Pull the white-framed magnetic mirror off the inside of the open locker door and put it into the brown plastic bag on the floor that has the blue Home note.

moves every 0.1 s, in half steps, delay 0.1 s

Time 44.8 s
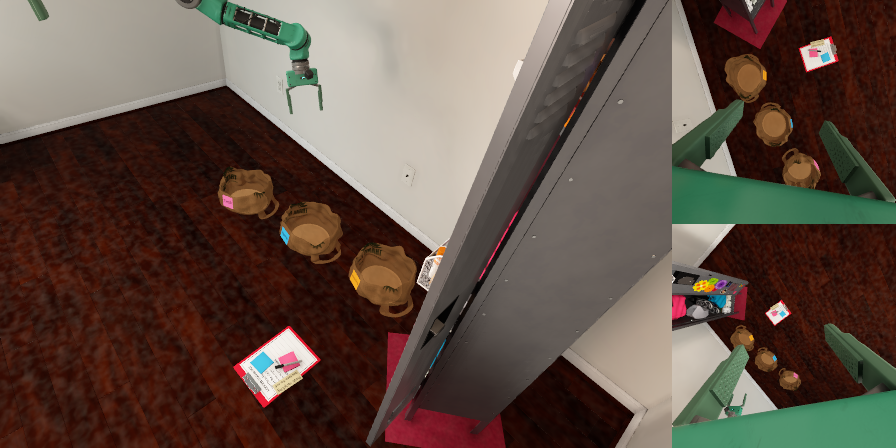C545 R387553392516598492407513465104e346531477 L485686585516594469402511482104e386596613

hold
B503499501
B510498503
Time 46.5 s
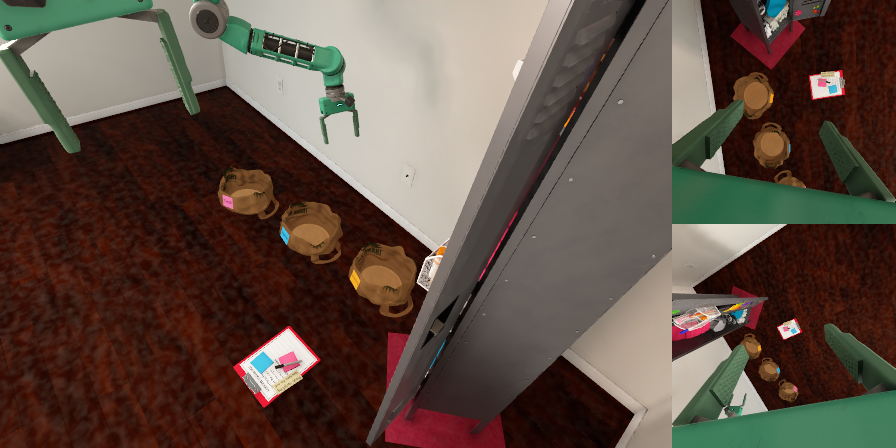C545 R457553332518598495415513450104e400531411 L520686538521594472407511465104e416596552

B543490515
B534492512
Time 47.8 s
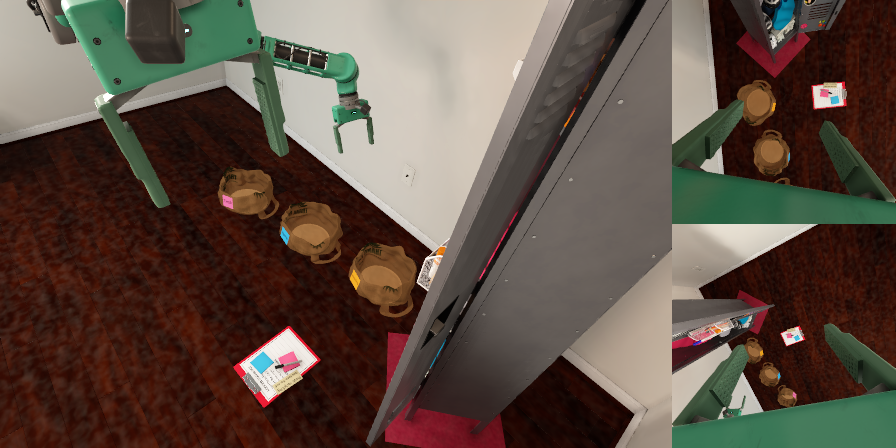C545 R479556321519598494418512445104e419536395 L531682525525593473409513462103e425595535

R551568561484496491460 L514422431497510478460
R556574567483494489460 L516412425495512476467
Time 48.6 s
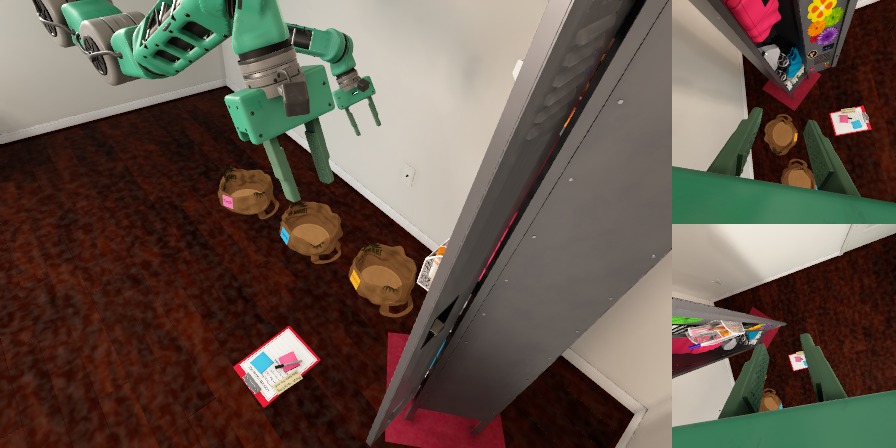C545 R500584346534591474423511437038e415570418 L537650497548581466413541473055e418589552

R562580572484494491500 L515404419495512474500
R564580570484496491500 L517404419497512474500
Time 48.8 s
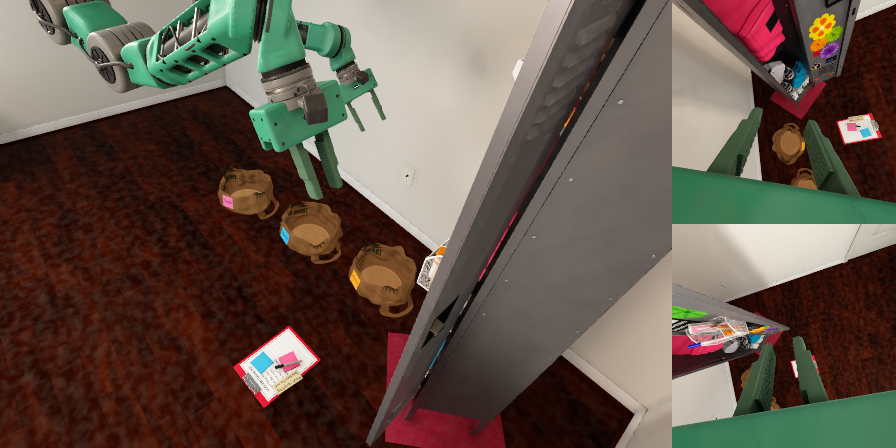C545 R506592353537588470424510436020e413575423 L539641489554576463416548476055e421589556

R566578566485496489500 L517404419497512476500
R569578562485496489500 L517404419495512476500
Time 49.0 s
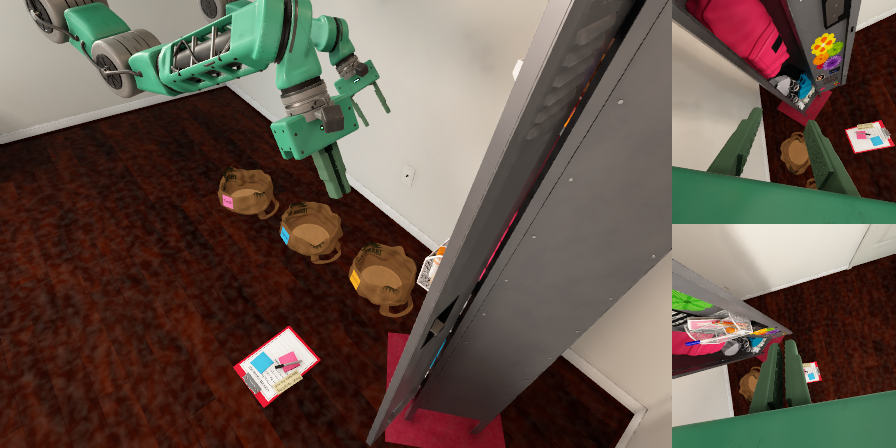C545 R512600360540585466425509434002e412580428 L540631482559571460419555478055e424589559

R573580560483494487500 L515404419495512474500
R579578553479494485500 L513406419497510474500
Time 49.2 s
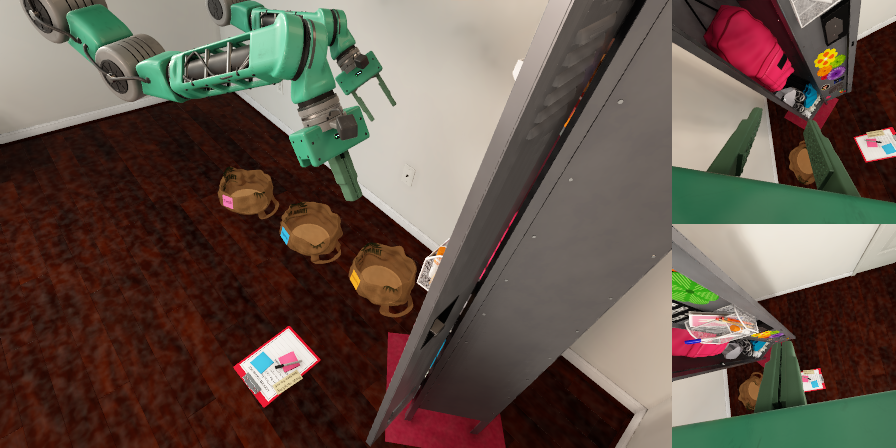C545 R519607367543582463427508433000e411583431 L542622474563565457423561481055e429591560

R586572539477492485500 L513404419497510474500
R589564525475492483500 L515404419497510476500
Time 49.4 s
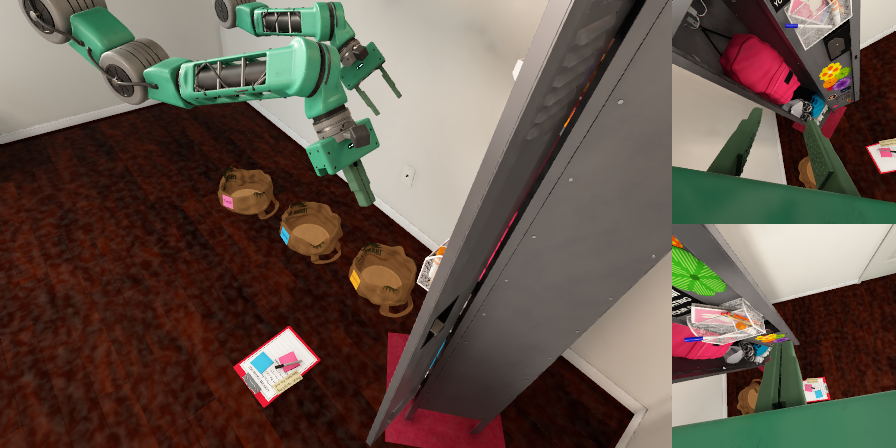C545 R526615372547578458428507431000e411586434 L543613466567559455429568483055e434592560

R586546503475492483500 L514406421497510478500
R575532486475492483500 L513406419497510480500
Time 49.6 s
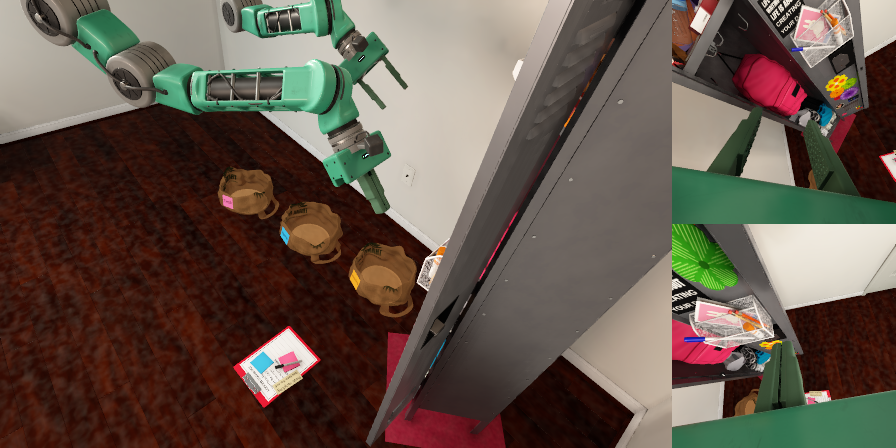C545 R535621375552571453430505428000e413588435 L544603458570553452434574485055e440594557

R562512471479494487500 L515408419497510482500
R546506469485496489500 L515406417497510482500
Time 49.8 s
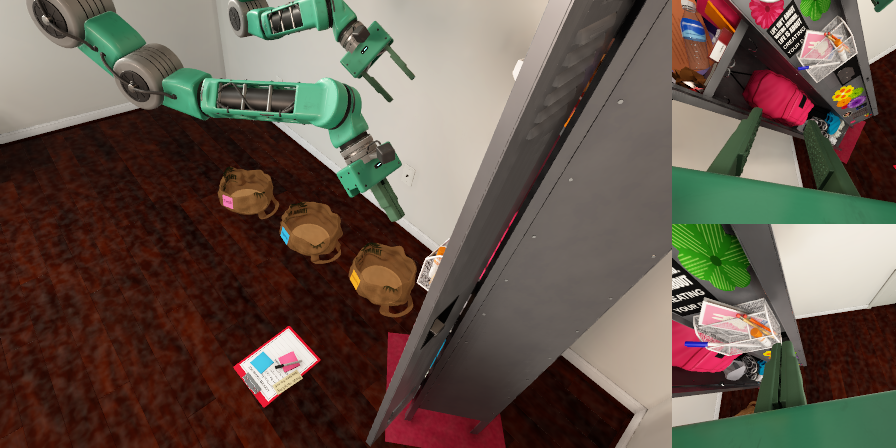C545 R542625374557564449432502426000e416588435 L546594450572547450439578486055e445595553

R527498475490498493500 L519408417497510480500
L519410415497510478500
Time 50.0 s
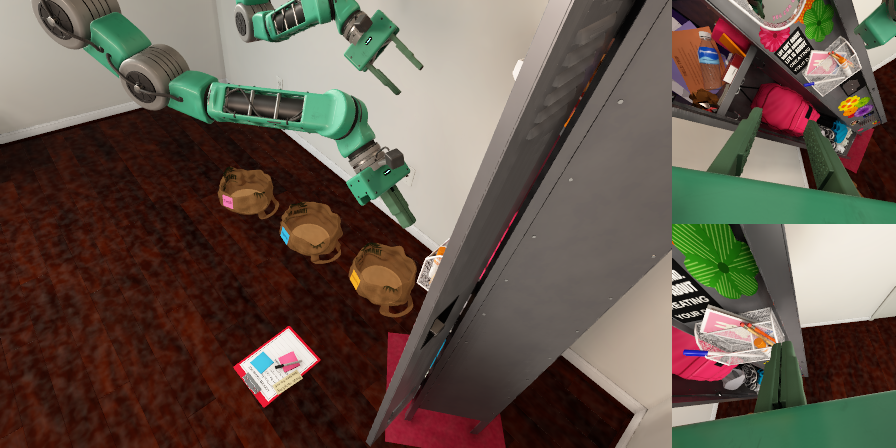C545 R547626372560559447433501425000e419588434 L547585442573542447444582487055e451597546

R500500496 L521412415497510478500
L523412413497510476500
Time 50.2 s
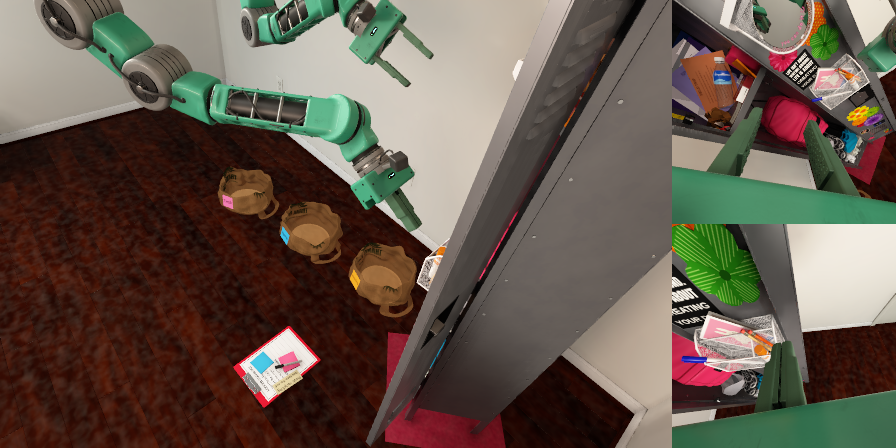C545 R549626370561558446434500425000e420588433 L549576434574537444449585488055e456597539

L529414411497512474500
L531420410498512472500
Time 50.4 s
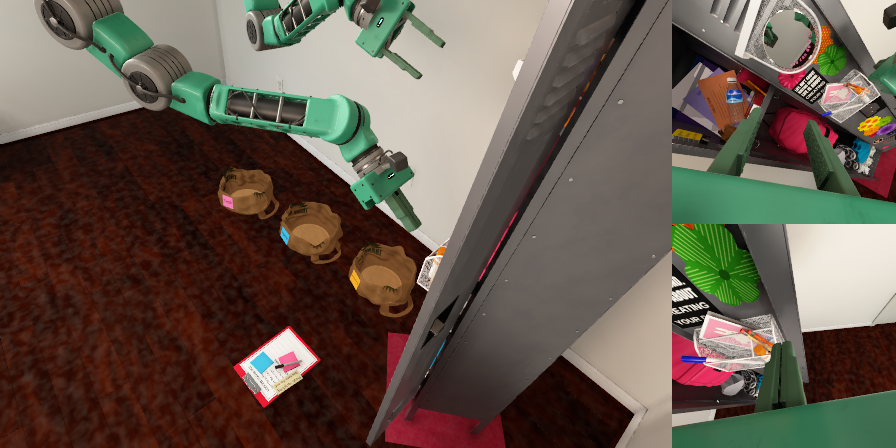C545 R549626370561557446434500425000e420588433 L552568425575530441456589489055e461596532

L537428410496514470500
L539438414496514468500
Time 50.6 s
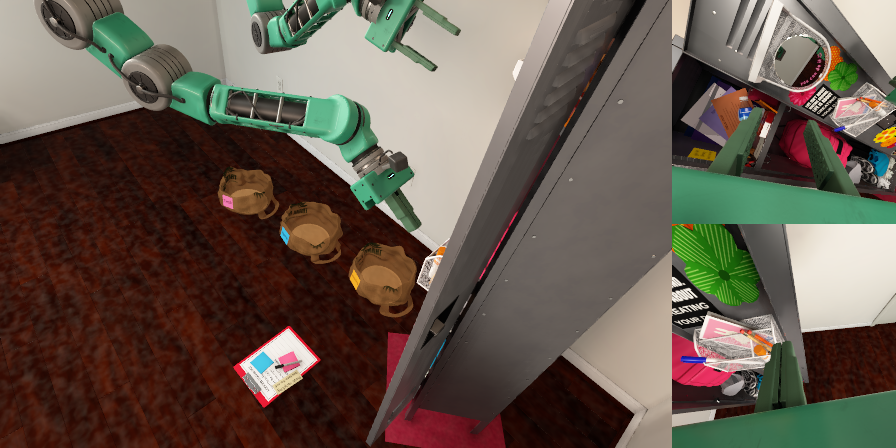C545 R549626370561557446434500425000e420588433 L555559417575523438464593491055e465595524

L542454426496514468500
L540468438496512472500
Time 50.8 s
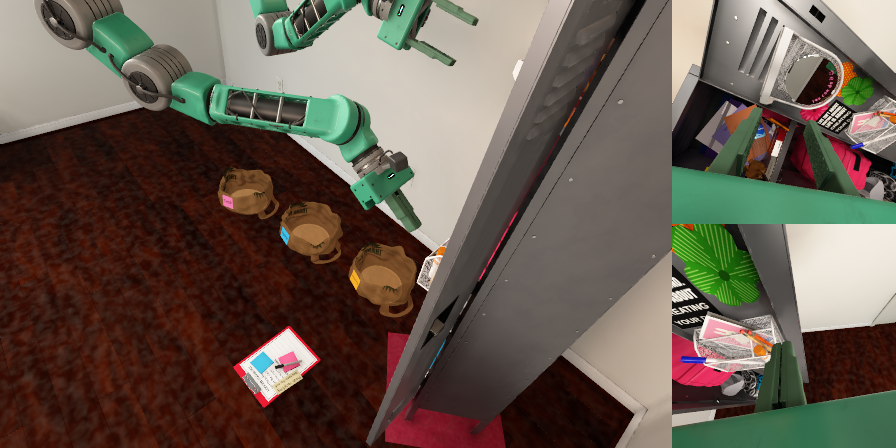C545 R549626370561557446434500425000e420588433 L559553408574514435473596491055e469593518

L533484454497510478500
L526492465497508482500
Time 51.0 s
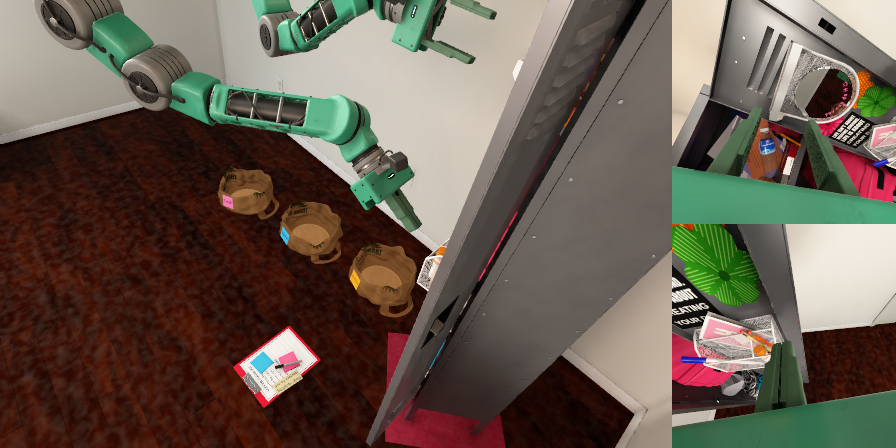C545 R549626370561557446434500425000e420588433 L563549401573506432483598491055e472592514

L517498481
hold
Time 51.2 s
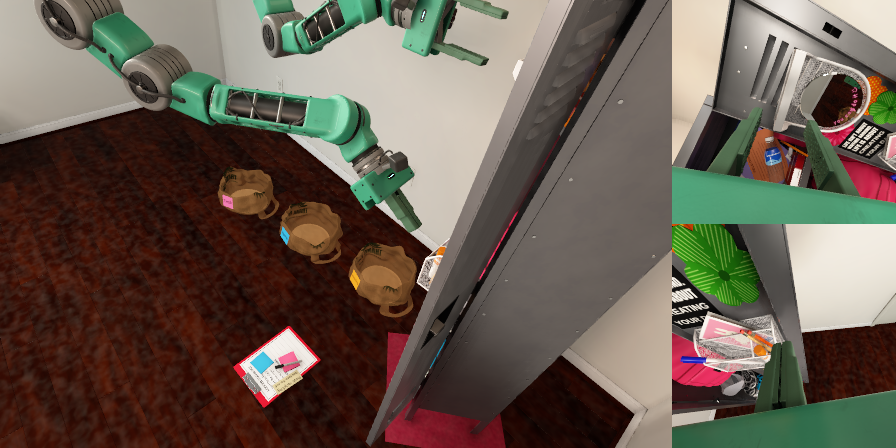C545 R549626370561557446434500425000e420588433 L565548398571501429489599490055e474591512

hold
hold
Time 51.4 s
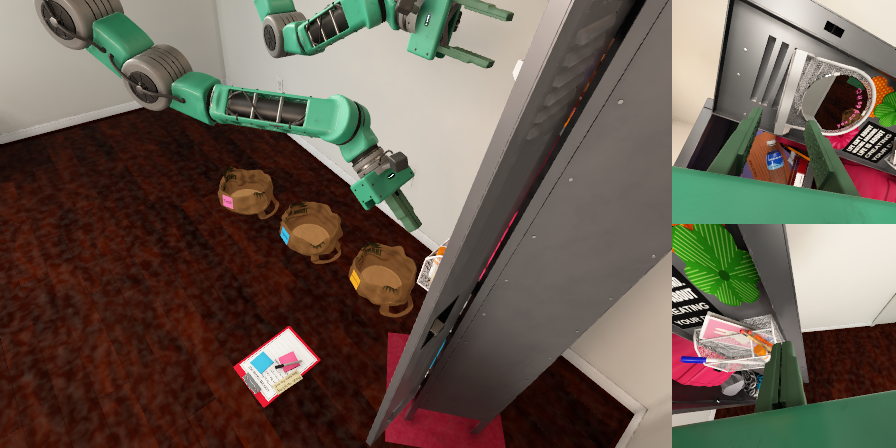C545 R549626370561557446434500425000e420588433 L566548397570500429490599490055e475591512

hold
R509502482 L515502479500502500500
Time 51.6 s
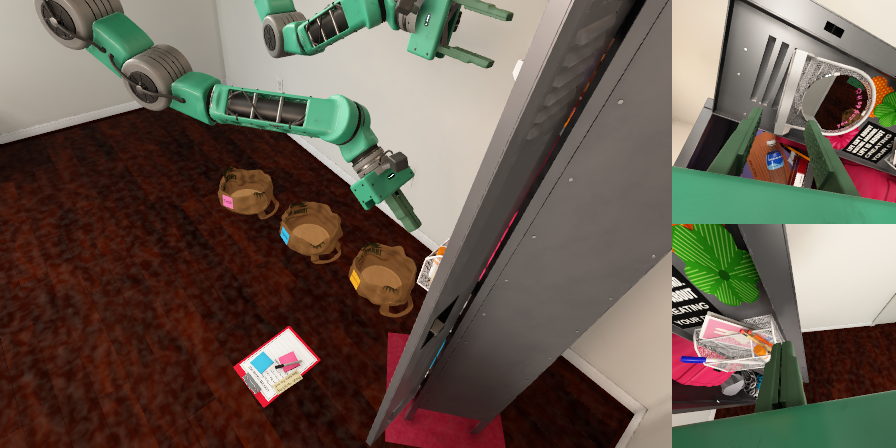C545 R549626370561558446434500425000e420588433 L566548397570500429490599490055e474591512

R518504465500502500500 L531504456
R529502452 L543504440500502500500
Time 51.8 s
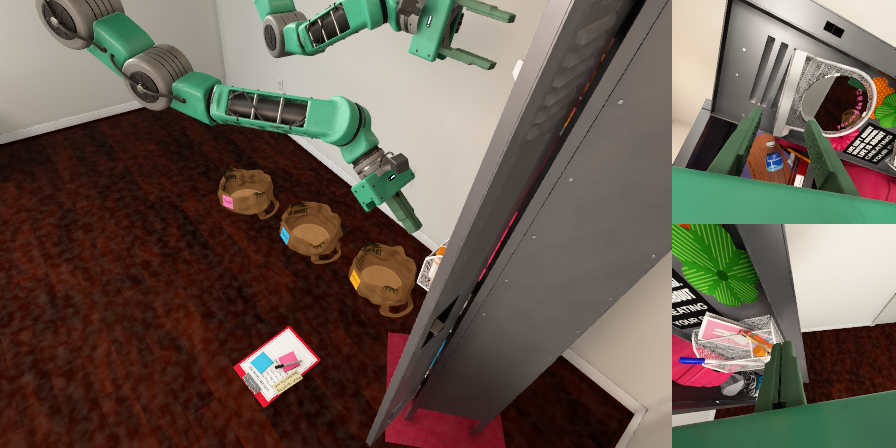C545 R549626369561558446434500425000e420588433 L568549395570500429490599490055e475591511

R531500456 L543504442500502502500
R528502464 L539504452
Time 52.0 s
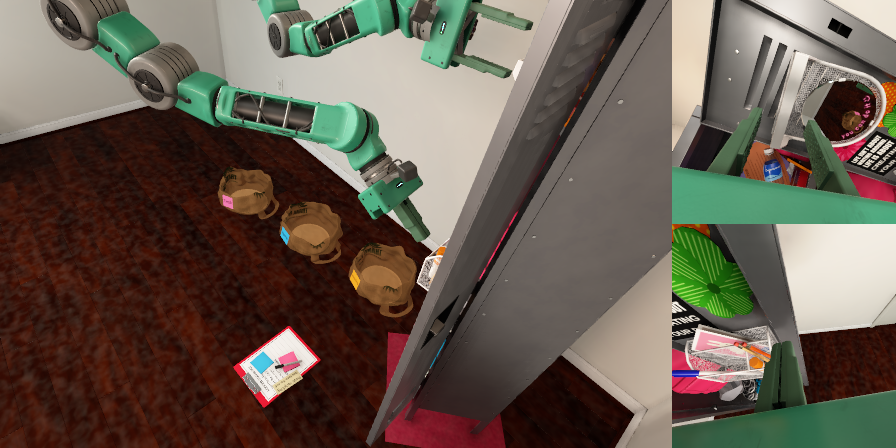C545 R553626364561558445433500426000e424586431 L572549388570500428490599490055e478588506

R526500469 L534502460
R521500479 L528502470
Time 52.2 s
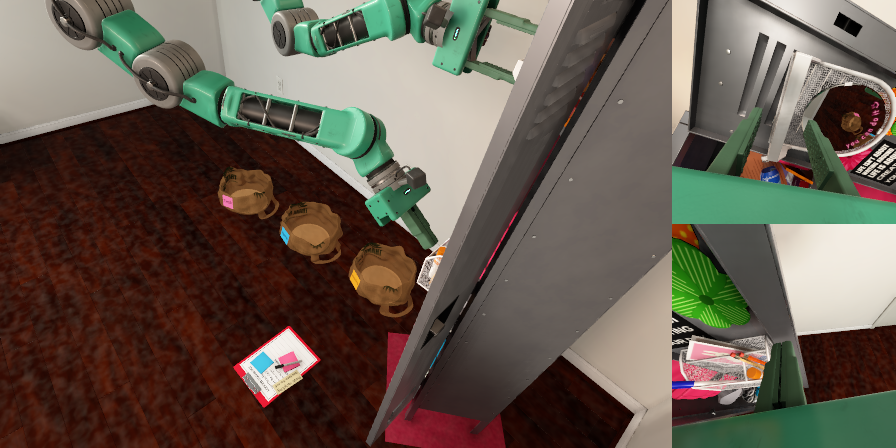C545 R555626360561557445433500426000e428583428 L576549384569500428489599490055e482586502

R515500485500502500500 L521502479
L511502491
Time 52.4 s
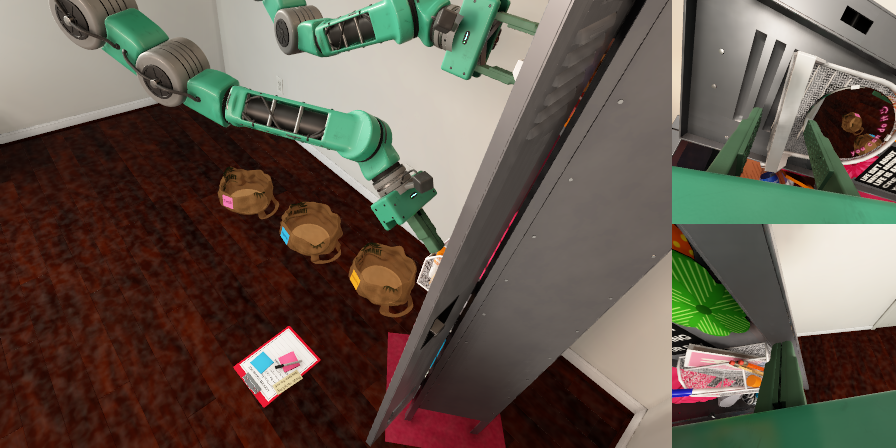C545 R557626358561557445433500426000e430582427 L579549381569500428489599490055e484584499

R502500496
L500500500
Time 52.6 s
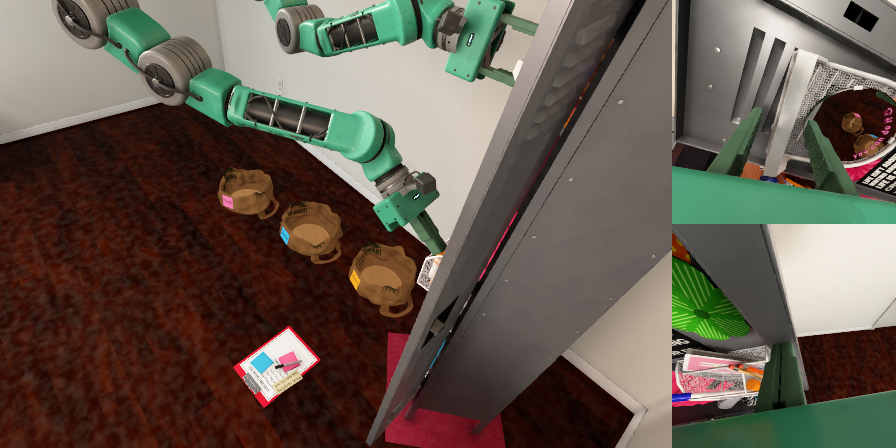C545 R558626357560557445432500426000e432581426 L580549380569500428489599490055e485583498

hold
hold
L500500500500502500460
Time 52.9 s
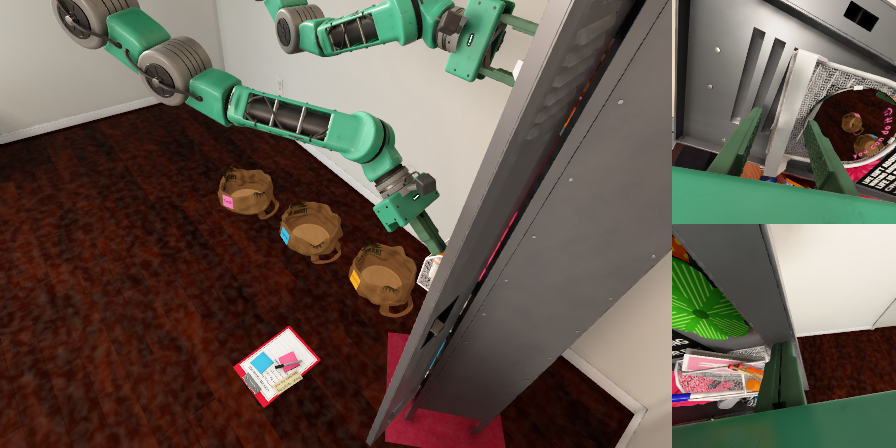C545 R558626357560557445433500426000e432581426 L580549380569500428489599490055e485583498

L500500500500500500460
L500500500500500500460
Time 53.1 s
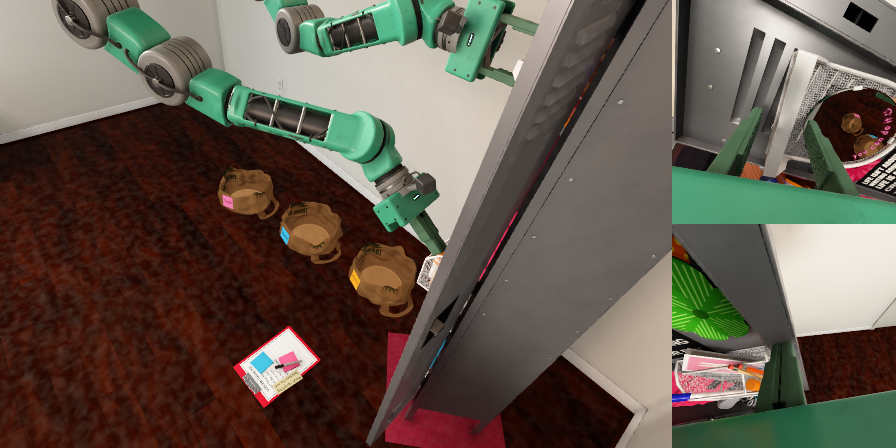C545 R558626357560557445433500426000e432581426 L580549380569500427489599490055e485583498

hold
hold
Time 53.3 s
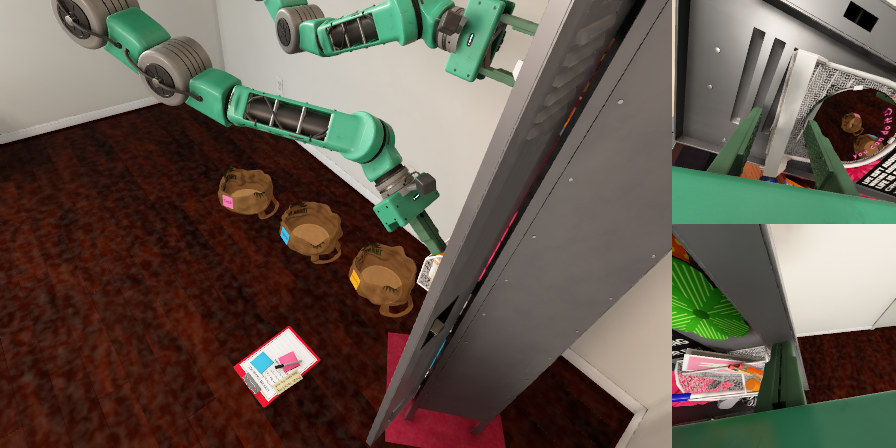C545 R558626357560557445433500426000e432581426 L580549380569500428489599490055e485583498

L500500500500500500460
L500500500500500500460
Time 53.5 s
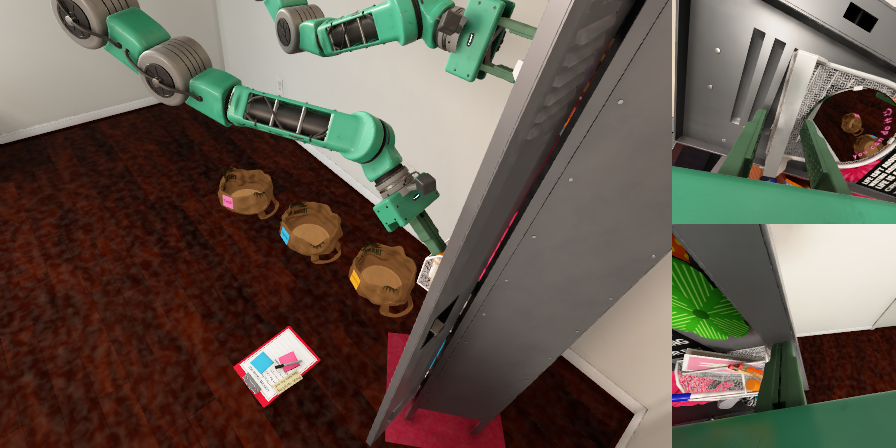C545 R558626357560557445433500426000e432581426 L580549380569500428489599490041e485583498

L500500500500500500464
hold
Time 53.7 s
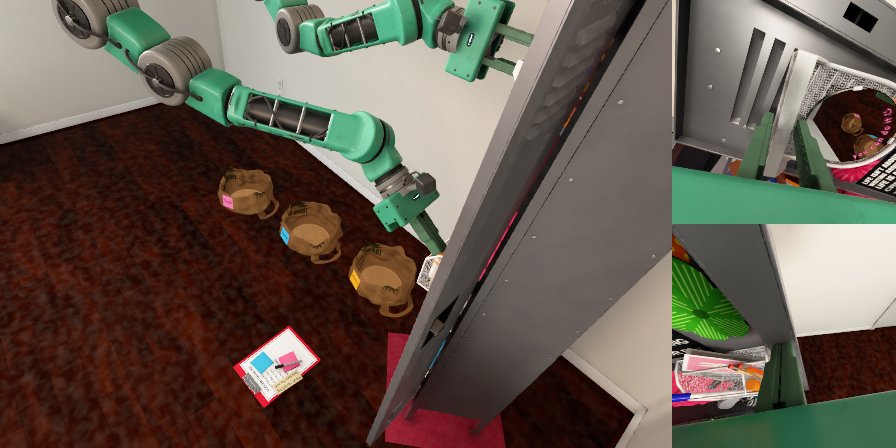C545 R558626357560557445433500426000e432581426 L580549380569500428489599490023e485583498

hold
hold
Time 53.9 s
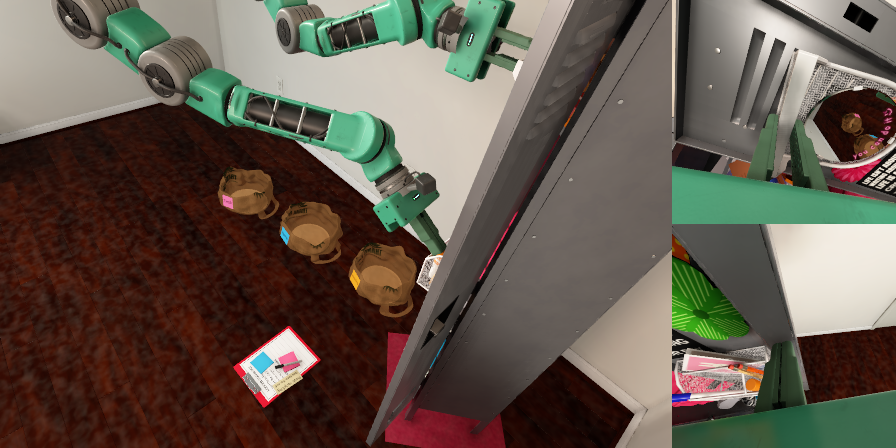C545 R558626357560557445433500426000e432581426 L580549380569500428489599490017e485583498

hold
hold
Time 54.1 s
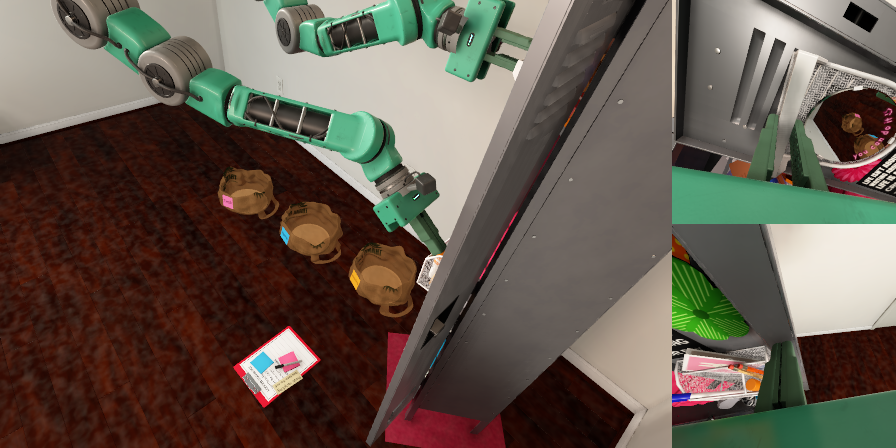C545 R558626357560557445433500426000e432581426 L580549380569500428489599490016e485583498

hold
L498500504500500500500
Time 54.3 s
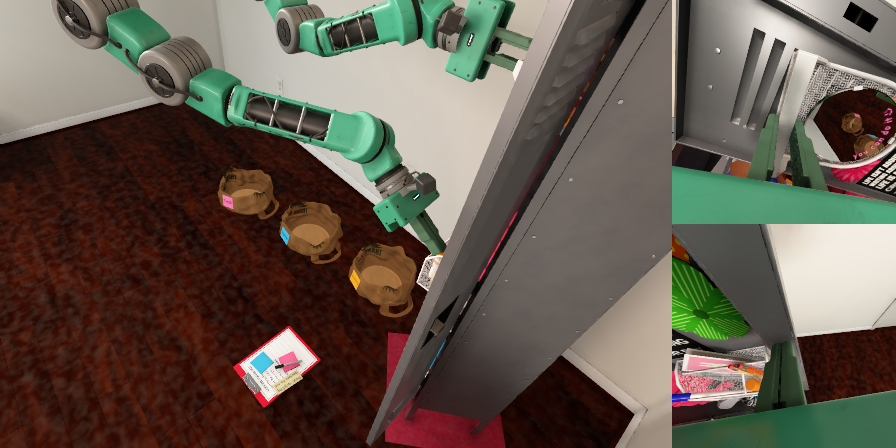C545 R558626357560557445433500426000e432581426 L580549380569500428489599490016e485583498

L494500508
L485500515
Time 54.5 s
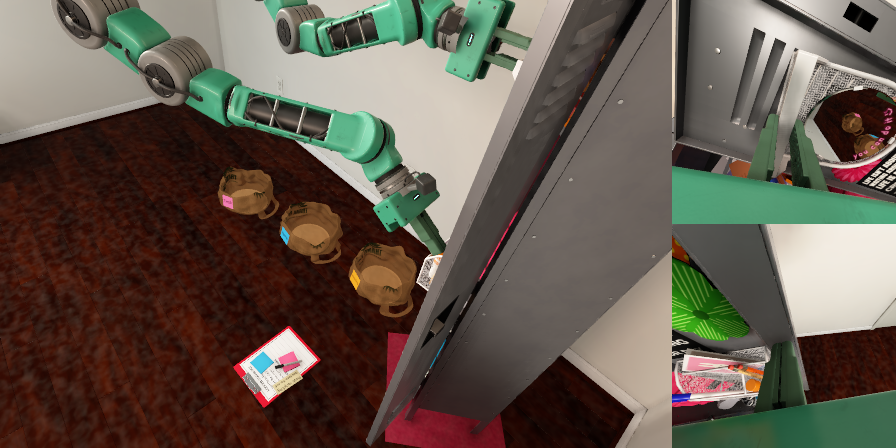C545 R558626357560557445433500426000e432581426 L579549380569500427489599490016e485583498

L477500523
L470498530
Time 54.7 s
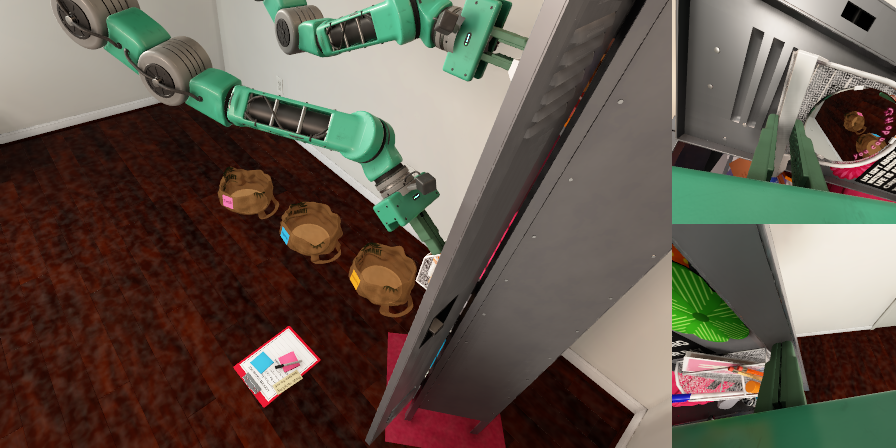C545 R558626357560557445433500426000e432581426 L578550382569501427489599491016e484583499

L472498530
L477498525
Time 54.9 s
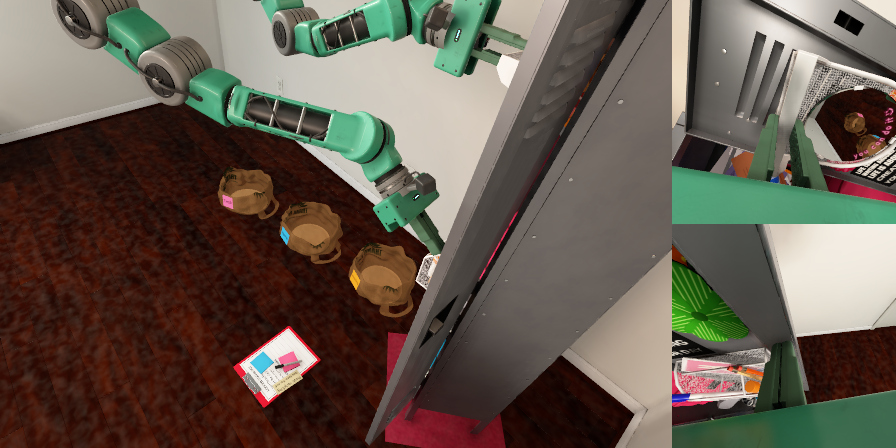C545 R558626357560557445433500426000e432581426 L575550385569501428489599491016e482585502

L487496513
hold
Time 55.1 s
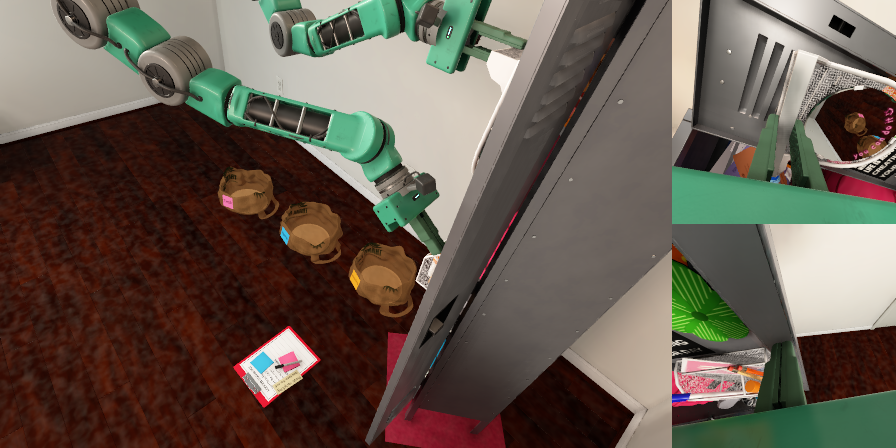C545 R558626357560558445433500426000e432581426 L573550387569501428489599490016e480587504

hold
L500500500
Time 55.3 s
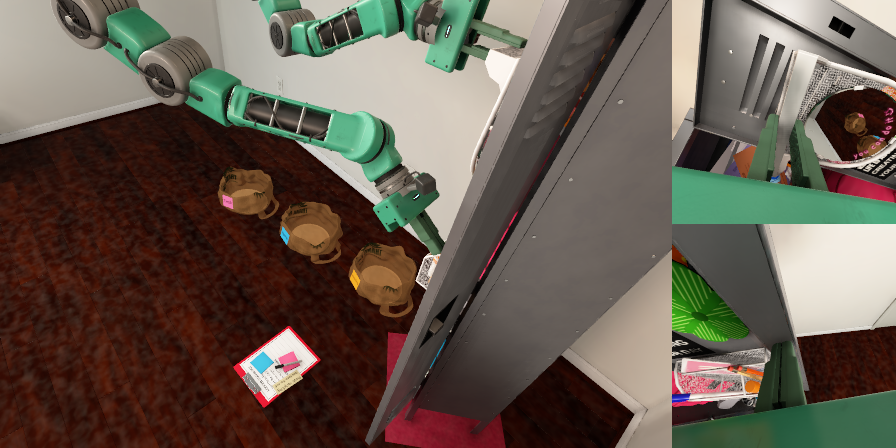C545 R558626357560557445433500426000e432581426 L573549387569500428489599490016e480587505

R498500502500500500540 L498500504
R485500515500500500540 L485500517502500500500
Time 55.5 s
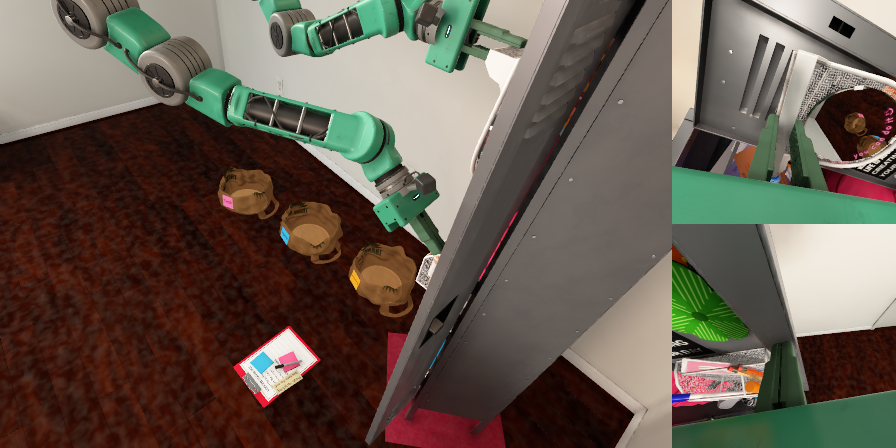C545 R558626357560557445433500426000e432581426 L573549388569500428489599490016e480587505

R468502532500498500540 L470502536504500500500
R451506549500498500540 L457510558506498500500
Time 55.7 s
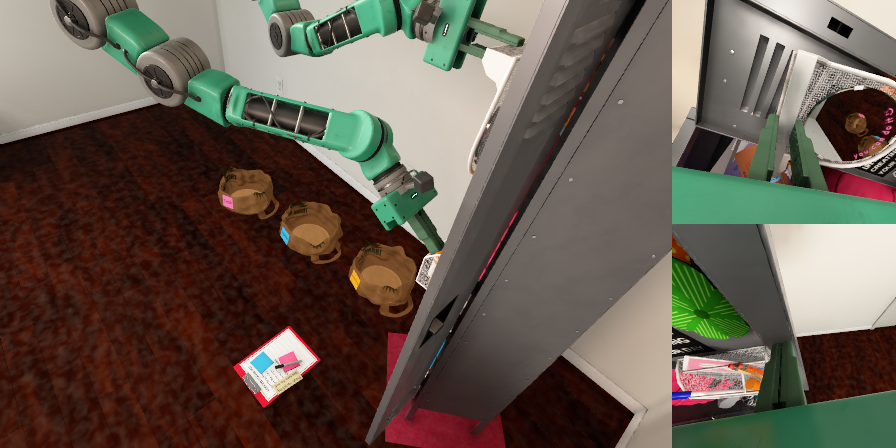C545 R556626359561557445433500426000e431581427 L571549389569501428489599491016e479588506

R439508557500496500540 L452516573506496502500e461532558
R428510564500494500540e414534539 L455524590508494504500e456536566
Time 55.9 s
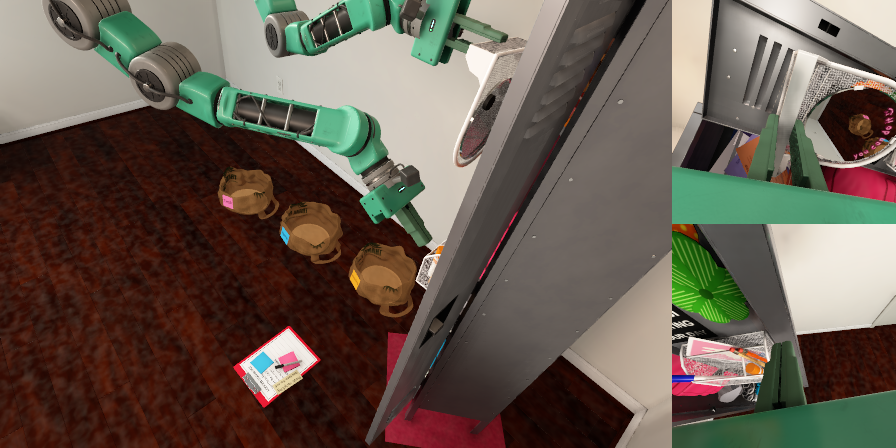C545 R551627364561558445433500426000e425585430 L566551396569503428489599494016e476590510

R418514568500492500540 L460532602510492507500
R412520569500492500540 L470542610512490509500
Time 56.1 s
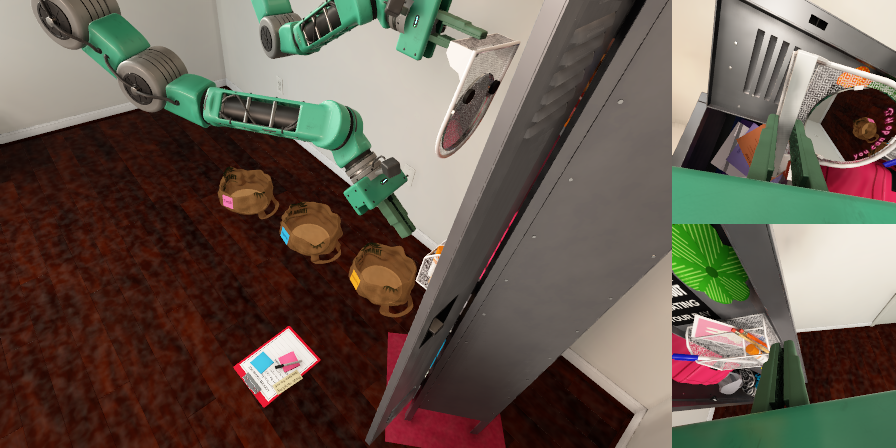C545 R544628370562558447435500424008e417589433 L562553405571507430487599496016e472594516

R412522567498490500540 L478548613512488509500
R414524561498488500540 L488552613511486511500
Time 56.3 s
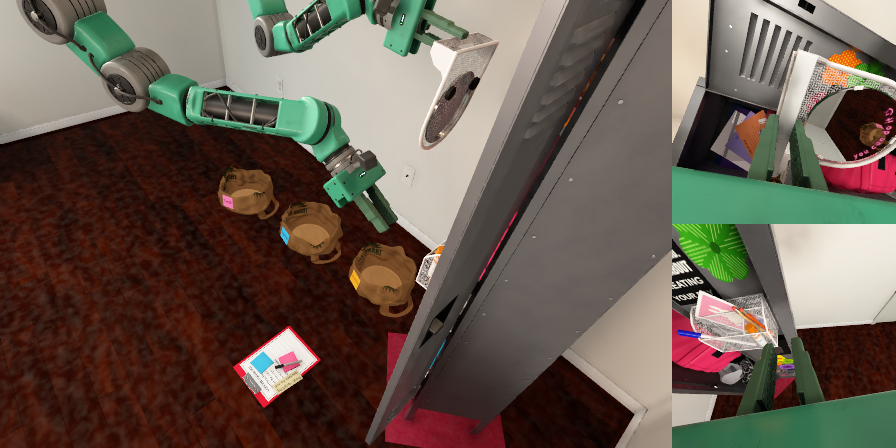C545 R535630377564558449437500422025e407592437 L559557415573512432484599500016e467596524

R417524557500488500540 L494558616511484511500
R423524552500488500540 L502560614511484511500
